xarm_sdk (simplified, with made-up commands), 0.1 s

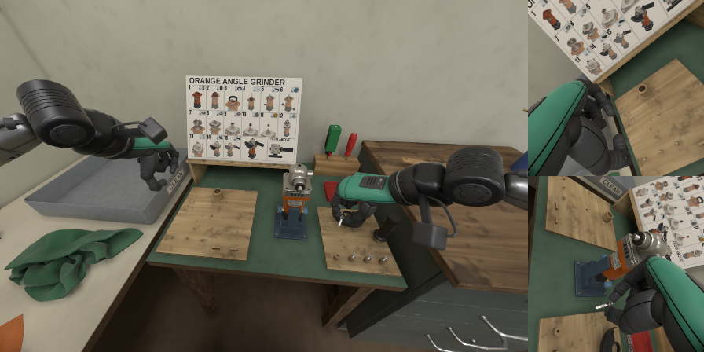R 413 -185 184, 16 -4 -99, 61 79 6, 0, tips 15 37 124, 16 58 125, 6 44 71, -10 40 63, -21 40 56. L 469 225 243, 0 0 -100, -100 9 0, 15, tips 17 -26 106, 17 -69 107, 6 -44 74, -10 -40 66, -21 -39 59. Base. Head 0 31. Camera 153 0 518, 77 0 -64, 0 -100 0
right.set_servo_cartesian([412.6, -185.0, 184.3, 176.3, 8.6, 141.6])
right.set_gripper_position(0)
right.move_thumb(14.8, 36.5, 123.8)
right.move_index(15.9, 57.9, 125.0)
right.move_middle(6.3, 43.9, 70.8)
right.move_ring(-9.6, 40.3, 62.7)
right.move_little(-21.5, 40.0, 56.4)
left.set_servo_cartesian([469.4, 224.6, 242.9, -179.9, -0.1, -95.4])
left.set_gripper_position(136)
left.move_thumb(17.3, -25.8, 106.5)
left.move_index(17.3, -68.6, 107.3)
left.move_middle(6.4, -43.8, 74.1)
left.move_ring(-9.9, -39.9, 66.1)
left.move_little(-21.2, -39.1, 59.4)
base.move(0.0, 0.0, 0.0)
head.move(0.0, 31.4)

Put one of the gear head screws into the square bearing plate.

right.set_servo_cartesian([425.0, -165.3, 225.3, 176.6, 8.5, 132.7])
right.set_gripper_position(2)
right.move_thumb(14.9, 37.3, 124.1)
right.move_index(15.8, 56.9, 124.4)
right.move_middle(6.2, 43.8, 71.0)
right.move_little(-21.3, 40.1, 56.4)
left.set_servo_cartesian([469.7, 224.8, 242.7, -179.9, -0.2, -95.4])
left.set_gripper_position(142)
left.move_thumb(17.3, -25.3, 106.0)
left.move_middle(6.4, -43.8, 74.0)
left.move_ring(-10.0, -40.4, 65.6)
left.move_little(-21.0, -39.0, 59.3)
base.move(0.1, 0.1, 0.0)
